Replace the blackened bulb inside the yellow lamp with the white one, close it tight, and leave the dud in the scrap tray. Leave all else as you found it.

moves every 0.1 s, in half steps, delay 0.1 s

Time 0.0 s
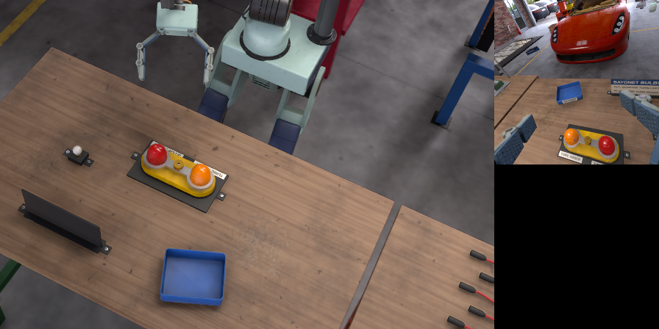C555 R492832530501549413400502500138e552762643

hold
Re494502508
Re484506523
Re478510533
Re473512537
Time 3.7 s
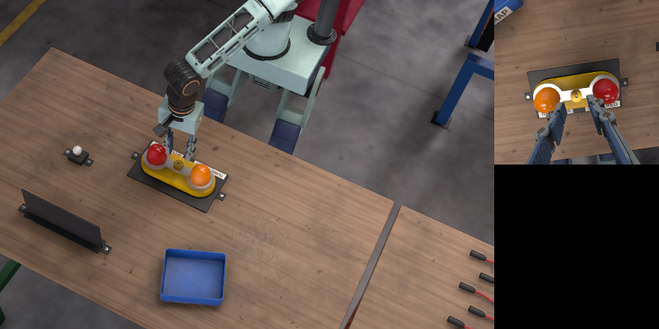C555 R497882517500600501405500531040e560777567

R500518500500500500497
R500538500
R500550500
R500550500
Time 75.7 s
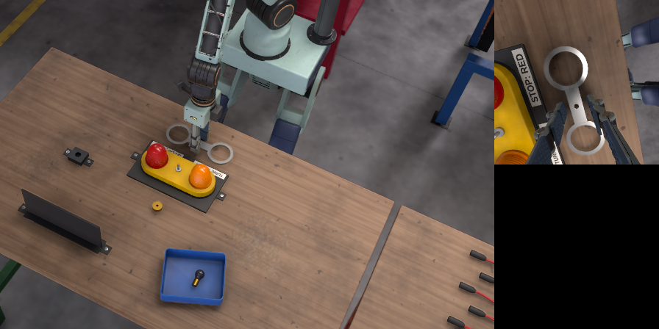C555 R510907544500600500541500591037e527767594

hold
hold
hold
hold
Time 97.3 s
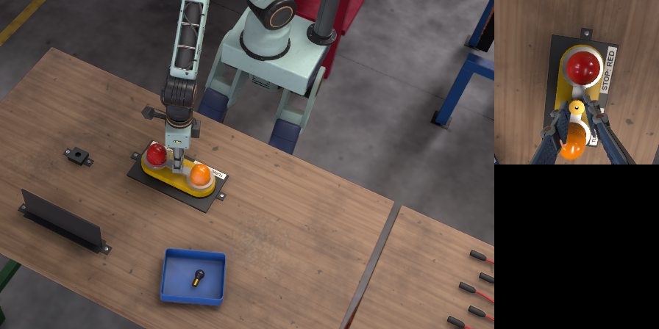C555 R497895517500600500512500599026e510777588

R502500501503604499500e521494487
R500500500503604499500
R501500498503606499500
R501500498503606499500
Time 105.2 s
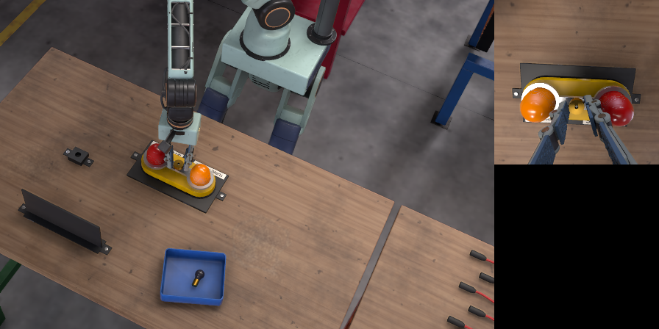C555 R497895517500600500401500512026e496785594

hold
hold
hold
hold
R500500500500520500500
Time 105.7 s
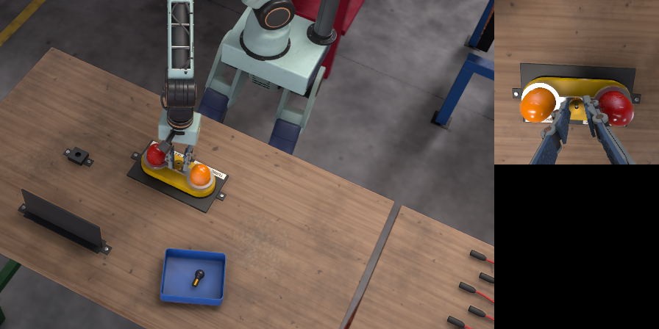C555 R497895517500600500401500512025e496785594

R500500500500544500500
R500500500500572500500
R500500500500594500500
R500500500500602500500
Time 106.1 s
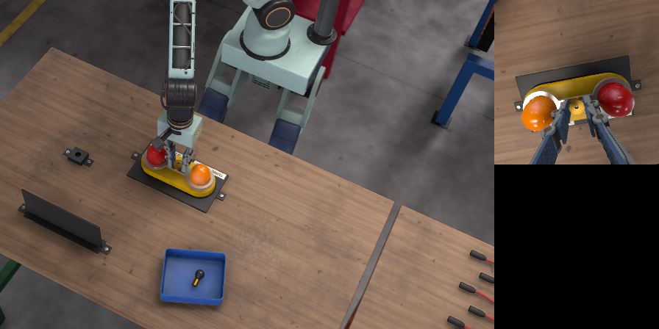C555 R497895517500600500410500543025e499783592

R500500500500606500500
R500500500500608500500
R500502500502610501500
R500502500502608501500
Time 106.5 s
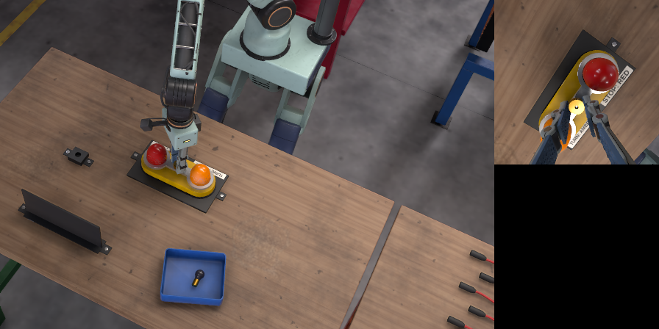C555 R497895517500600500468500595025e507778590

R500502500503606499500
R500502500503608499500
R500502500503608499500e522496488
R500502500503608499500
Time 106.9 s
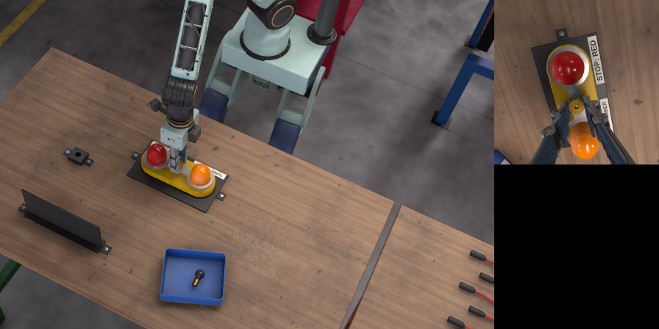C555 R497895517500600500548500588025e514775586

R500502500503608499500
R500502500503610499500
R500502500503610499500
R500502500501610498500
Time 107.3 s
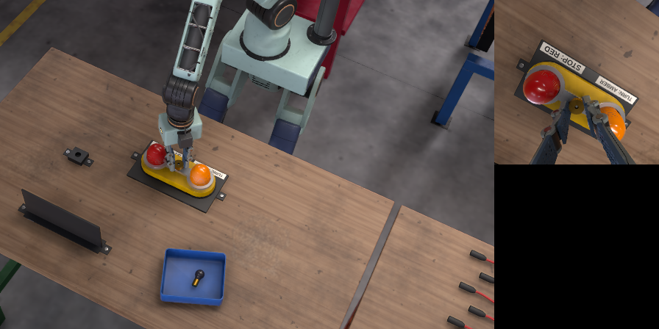C555 R497895517499600500597501526025e520774584

R500502500501612498500
R500502500501614498500
R500502500500614500500
R500502500500614500500
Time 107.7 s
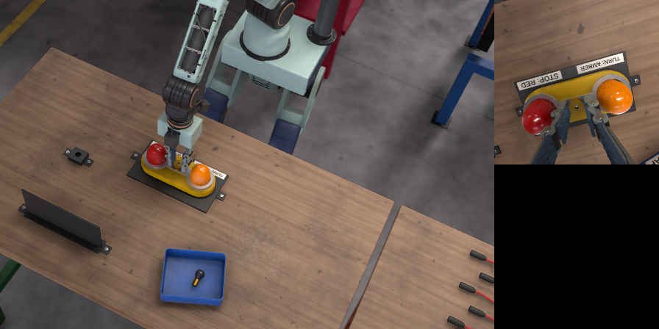C555 R497895517500600500586500448026e525774581

R500502500502614501500
R500502500502614501500
R500502500500614500500e517498490
R500502500500612500500
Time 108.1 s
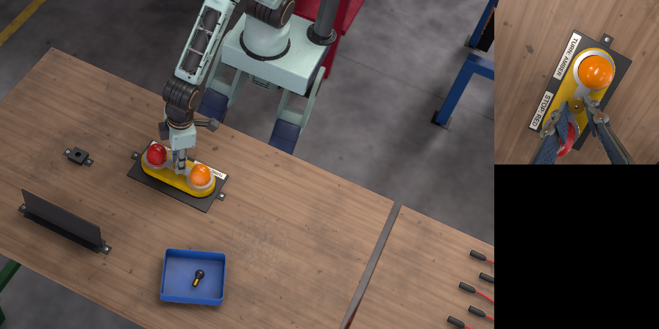C555 R497895516500600500519500402027e530773578

R500502500502612501500
R500502500502614501500
R500502500502610501500
R501502498500598500500
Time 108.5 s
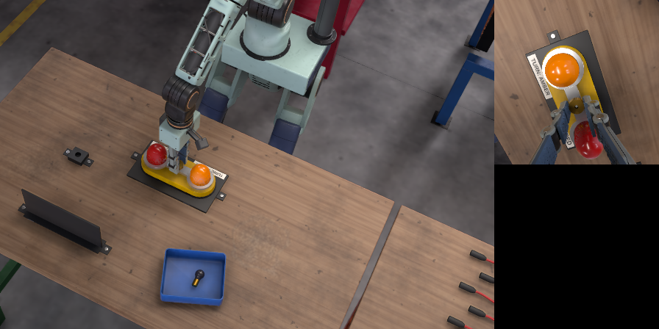C555 R497895517500600500442500419026e534773576

R500502500499584502500
R500502500499574502500
R500502500500568500500
R500502500500566500500
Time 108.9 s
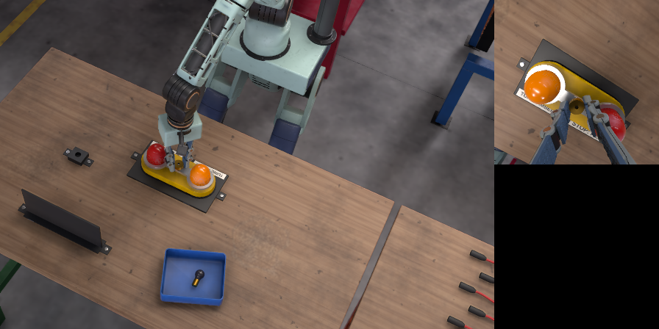C555 R497895516500600500405500468027e538774574

R500502500502562501500
R500502500502554501500
R500502500500546500500
R499502502500530500500e500500500
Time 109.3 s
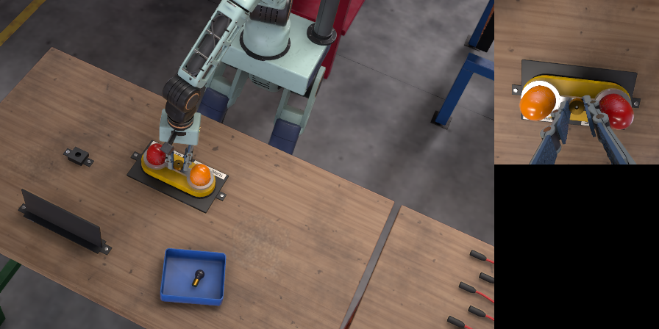C555 R497895516500600500400500510026e541774572

R500502500500514500500
hold
hold
R500502500500504500512
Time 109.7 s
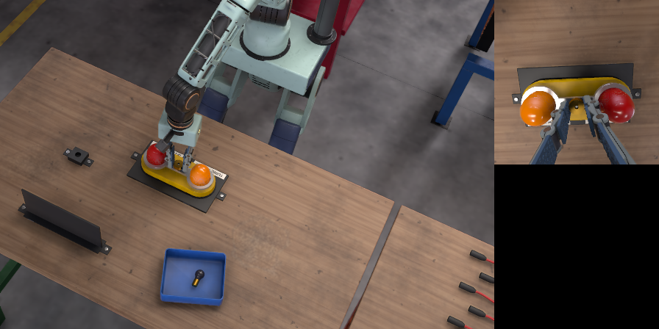C555 R497895516500600500402500521026e541774572

hold
hold
hold
R500490500500498500500
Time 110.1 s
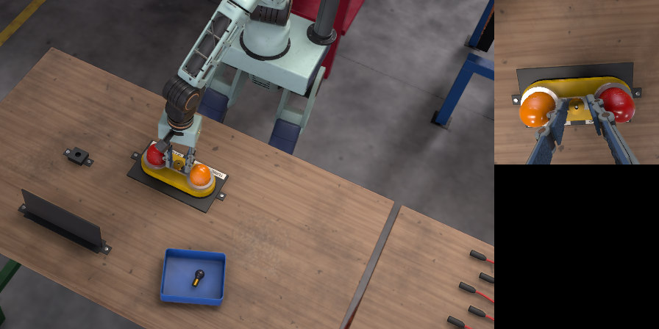C555 R497896517500600500403500523038e541774572

R500472500500492500500
R500448500499484502500
R502428501496474502500
R504428505489470505540
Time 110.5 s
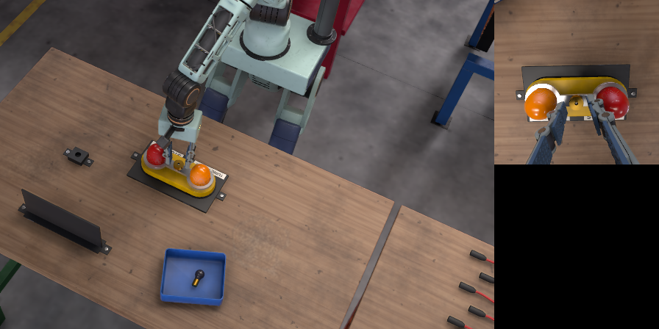C555 R497890517500600500401500517038e542772575

R507450512483472510540
R507468514478474514540
R507476514477476516540
R506478516478476519531
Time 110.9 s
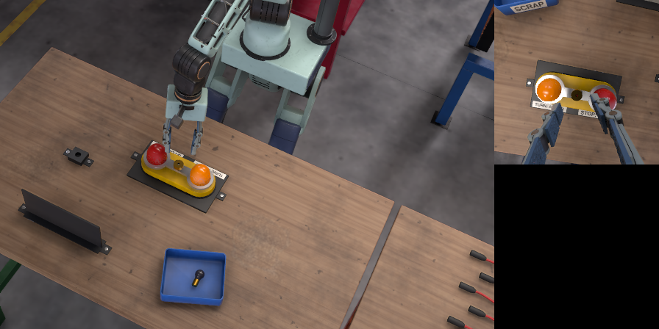C555 R498878519493599487400493496059e545765590

R509478516478478519500
R510478514479478520500
R509478516479478520500
R507480514482480519500
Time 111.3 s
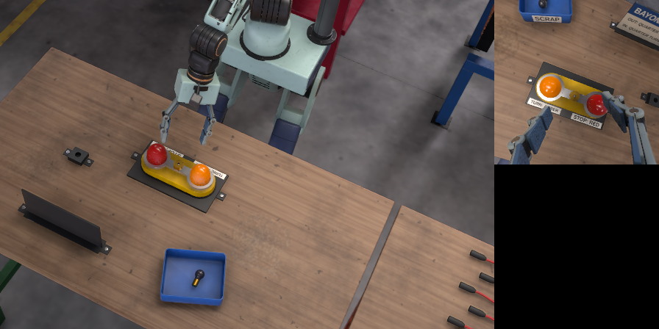C555 R500873522483593469405476481090e548760608

R505484511487484515500
R504490505491490510500
hold
hold
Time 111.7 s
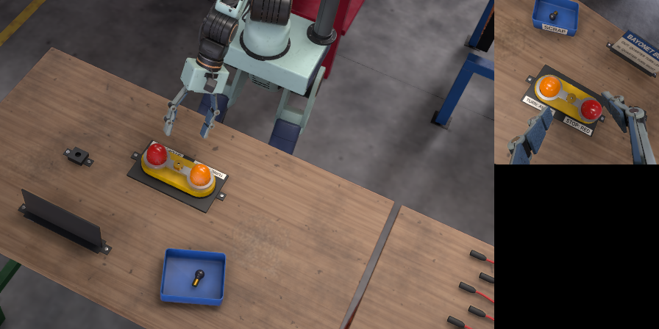C555 R501870524477587456411463473090e550759619

R500500500
hold
hold
hold
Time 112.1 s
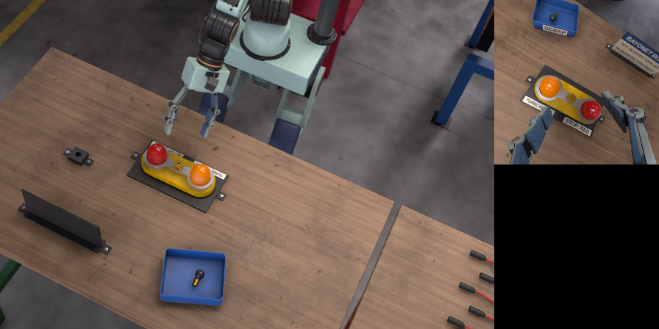C555 R502869524476587456411462473090e550759620

hold
hold
hold
hold
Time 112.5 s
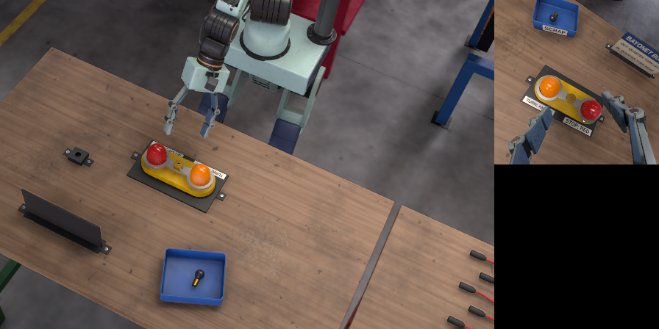C555 R501869524477587456411462473090e550759620

hold
hold
hold
hold
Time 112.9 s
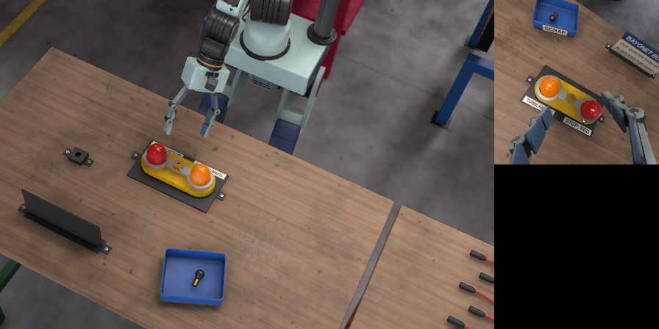C555 R501869524477587456411462473090e550759620

done
